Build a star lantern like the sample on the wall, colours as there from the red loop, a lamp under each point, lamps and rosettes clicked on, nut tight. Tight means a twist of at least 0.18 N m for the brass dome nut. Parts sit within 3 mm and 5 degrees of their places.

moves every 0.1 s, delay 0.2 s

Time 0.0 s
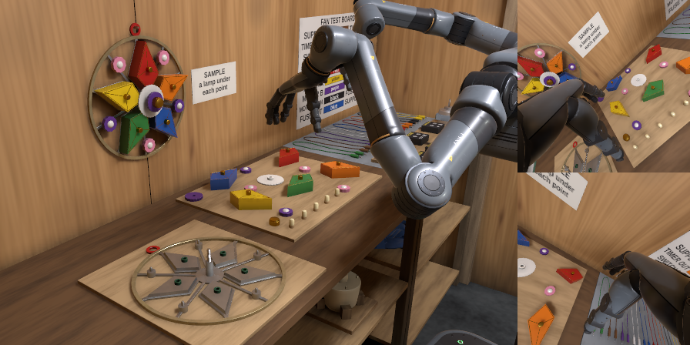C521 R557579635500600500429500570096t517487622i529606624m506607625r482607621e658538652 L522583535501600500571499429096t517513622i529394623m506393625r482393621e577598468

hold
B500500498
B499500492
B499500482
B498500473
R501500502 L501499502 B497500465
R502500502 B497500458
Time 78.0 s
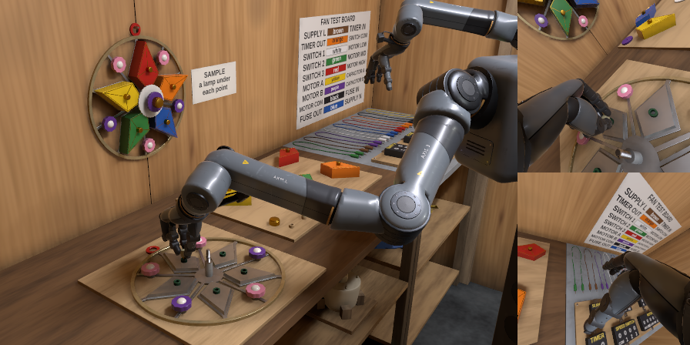C521 R594579640500600500469500595096t517487622i529606623m506607625r482607621e691538609 L459637481495600506562508422004t517465623i524445625m506443625r486457556e562602449

hold
hold
L500503500t502484495i499510496m500509496r500501502
L500505500t503473489i499516493m500514493
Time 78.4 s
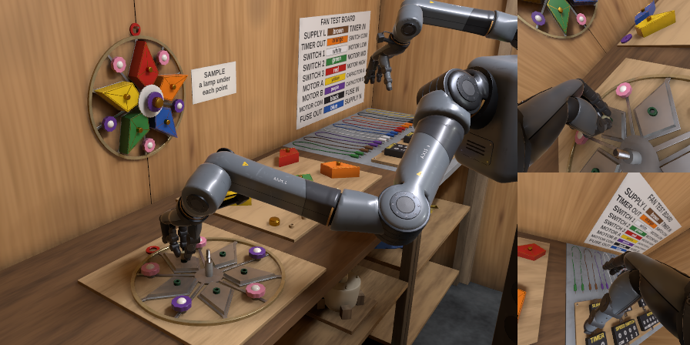C521 R594579640500600500469500595096t517487622i529606623m506607625r482607621e691538609 L459638481495600505562507422004t517465623i524445625m506443625r486457556e562602449

L500507500t504466483i498519491m500517491
L500509500r500500499
L500511500
L499511500m500517491
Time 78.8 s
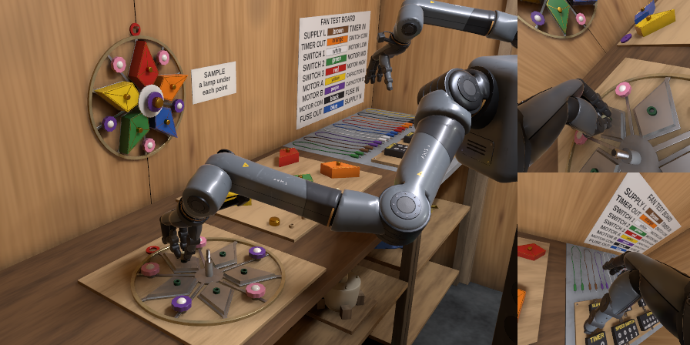C521 R594579640500600500469500595096t517487622i529606623m506607625r482607621e691538609 L459639481494600505562507422001t517463623i524447625m506444624r487458558e562602449

L499511499
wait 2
L500505499
L500500499t503475489i499514494m500513493
L499498500t501491497i500505498m500505498
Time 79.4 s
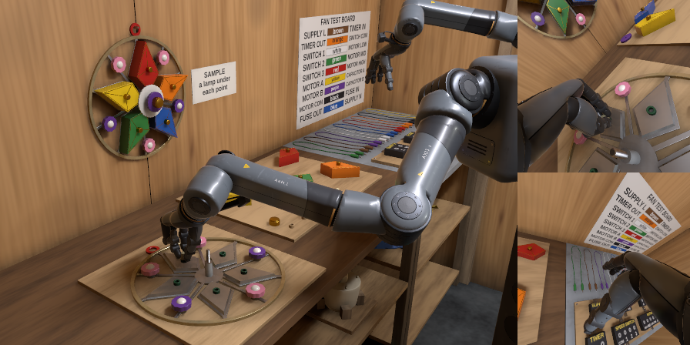C521 R594579640500600500469500595096t517487622i529606623m506607625r482607621e691538609 L459639481494600505562508422001t517463623i524447624m506444624r486458557e562602450

L500497500t500501500i500499500m500500499
Lt500501500i500499500m500499500
L500498500t500501500i500499500m500498500
Lt500501500i500498500m500498500
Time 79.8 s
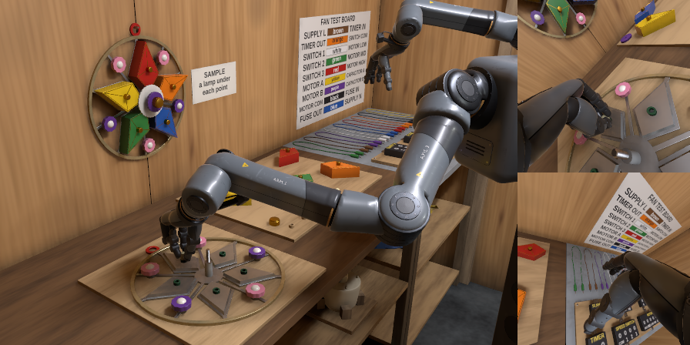C521 R593579640500600500469500595096t517487622i529606623m506607625r482607621e691538609 L459639481495600505562507422004t517465623i524445625m506443625r486458557e562602449

Lt500505500i501493500m500495500r500501502
Lt500509500i501486500m500492500r500501505
Lt500507500i501491500m500494500r500502506
Lt500503500r500501506
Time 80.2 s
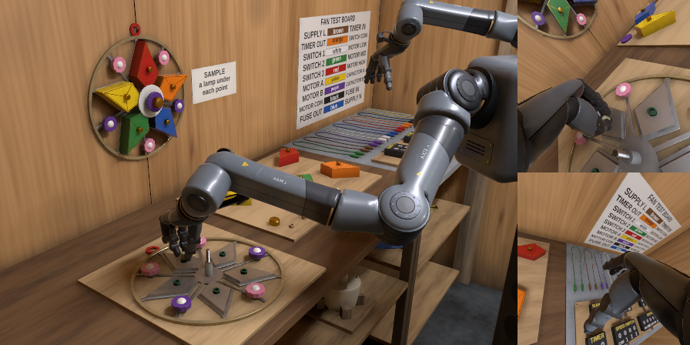C521 R594579640500600500469500595096t517487622i529606623m506607625r482607621e691538609 L459638481495600505562507422010t517467623i524442625m506440625r487458557e562602449

L501499500m500499500r500501505
L502491501500501500500m500499500
L503479502500502500500r500500502
L511470509500507500500
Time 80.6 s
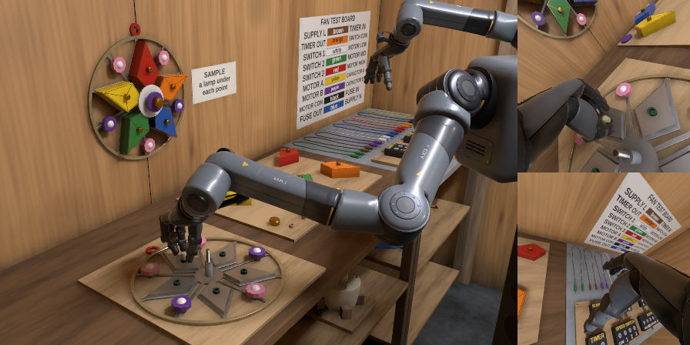C521 R593579640500600500469500595096t517487622i529606623m506607625r482607621e691538609 L459638481495600505562507422024t517473623i525433625m506434625r487460564e562602449

L522467518500511500500
L531474526501513500500
L537484531501514500500
L539492533501515500500
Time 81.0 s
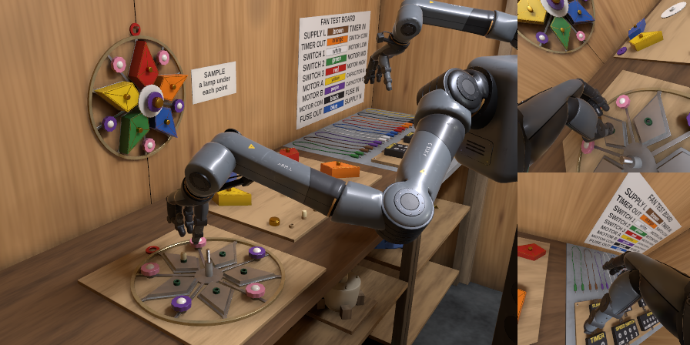C521 R593579640500600500469500595096t517487622i529606623m506607625r482607621e691538609 L462629484495600505557507418024t517473623i525433625m506433625r487460566e563599446

L540497535501515499500
L541500535501515499500e514504496
L541501535501515499500
L542500536501515499500
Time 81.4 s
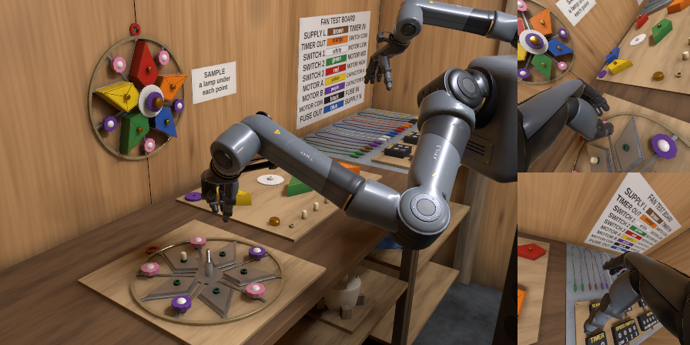C521 R594579640500600500469500595096t517487622i529606623m506607625r482607621e691538609 L481622498496600507536508407024t517473623i525433625m506433625r487460566e569601444

L541500536501515499500
L541500535502515499500
L540500535502514499500
L541502535501514499500
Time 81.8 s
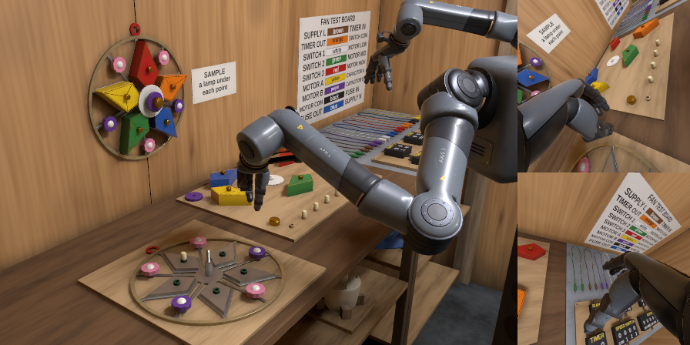C521 R594579640500600500469500595096t517487622i529606623m506607625r482607621e691538609 L500622513498600509514509401024t517473623i525433625m506433625r487460566e574603443

L540503535501515500500
L538507533501514500500
L534513530501513499500
L523516520501509499500
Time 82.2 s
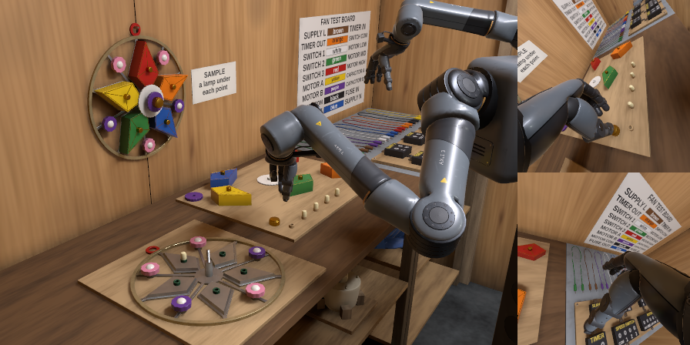C521 R594579640500600500469500595096t517487622i529606623m506607625r482607621e691538609 L518623527501599510493510401024t517473623i525433625m506433625r487460566e576605444

L511516510500505499500
L504511503500502500500
hold
hold
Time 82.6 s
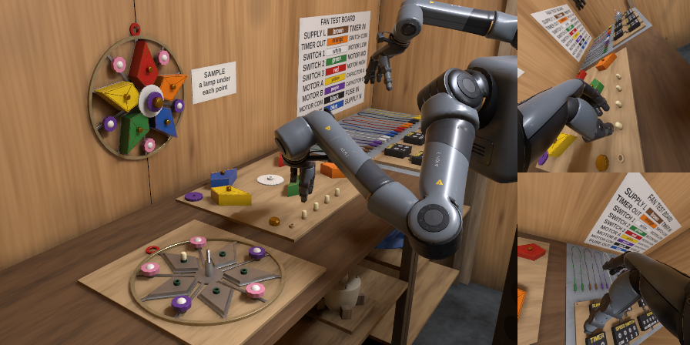C521 R594579640500600500469500595096t517487622i529606623m506607625r482607621e691538609 L529630536503599510479511403024t517473623i525433625m506433625r487460566e577607445

L500500500
hold
hold
hold
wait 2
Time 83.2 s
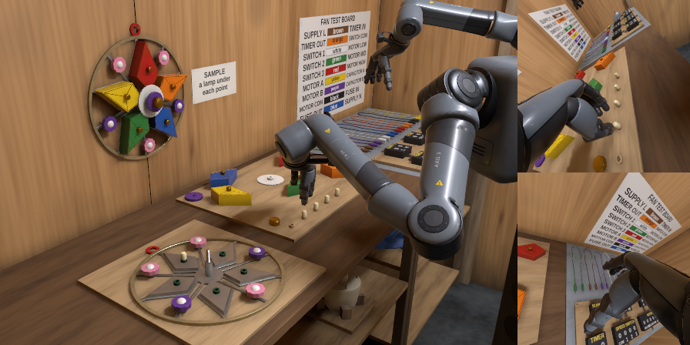C521 R593579640500600500469500595096t517487622i529606623m506607625r482607621e691538609 L529631536503599510479511403024t517473623i525433625m506433625r487460566e577607445

L500505500
L500512500
L500517500
L500519500500501500500
L501518500
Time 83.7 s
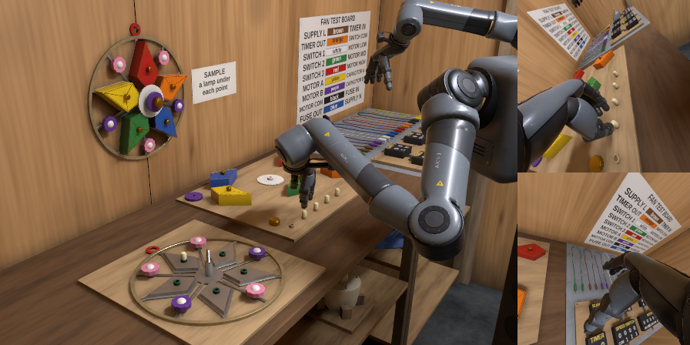C521 R594579640500600500469500595096t517487622i529606623m506607625r482607621e691538609 L529634536503599511479511403024t517473623i525433625m506433625r487460566e578607445

L500514500t500498501i500504500m500503500
L500508500t500496501i499506500m500506500
L500503500t500495500i499506500
L500501500t500493500i499507500m500506500
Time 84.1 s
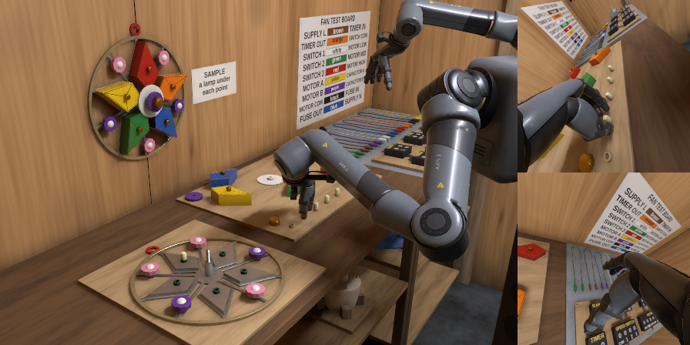C521 R594579640500600500469500595096t517487622i529606623m506607625r482607621e691538609 L529641536503599510478511403021t517473624i525435625m506435625r487460566e580608446

Lt500494500i499507500m500506500
Lt500495500i499507500m500506500
Lt500496499i499507499m500506499
Lt500495498i500503498m500502498
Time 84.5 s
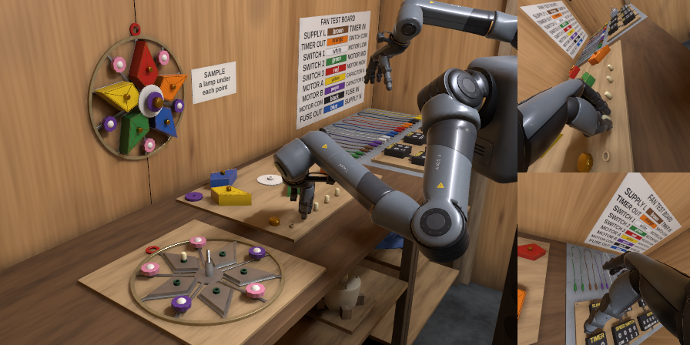C521 R594579640500600500469500595096t517487622i529606623m506607625r482607621e691538609 L529642536503599511478511403007t517466624i524443626m506442625r487460566e580608446

L500500500t501491497i500504498m500503498r500500498
Lt501489497r500500497
hold
Lt501491497i500505498m500504498r500500497
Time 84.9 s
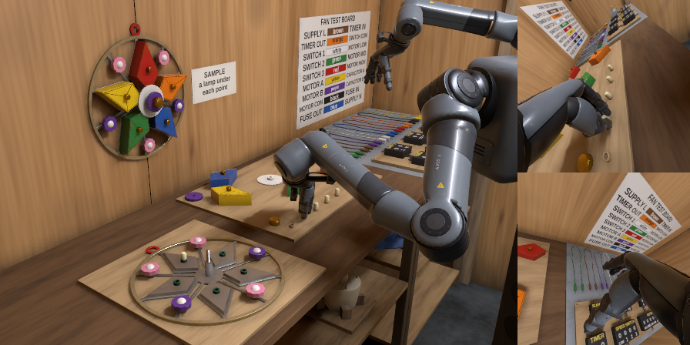C521 R594579640500600500469500595096t517487622i529606623m506607625r482607621e691538609 L529642536503599511478511403005t517465624i524444625m506443625r487460565e580608446

Lr500500497
L500498500
L500488500r500500497
L499476498500499500500
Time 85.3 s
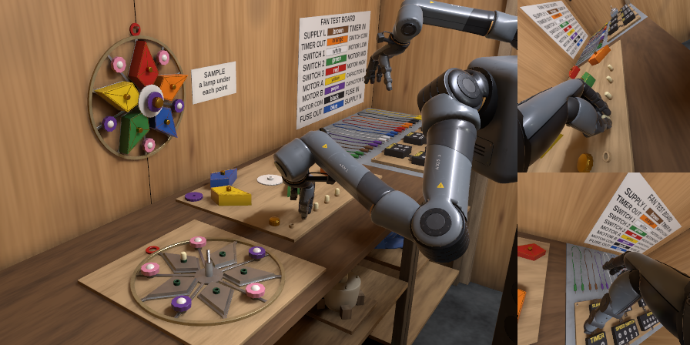C521 R594579640500600500469500595096t517487622i529606623m506607625r482607621e691538609 L529641536503599511478511403004t517465623i524444625m506443625r487460561e580608446

L494466492500496500500
L488461485500493500500t501492498r500499498
L479468474500489500500
L471479465500487500500
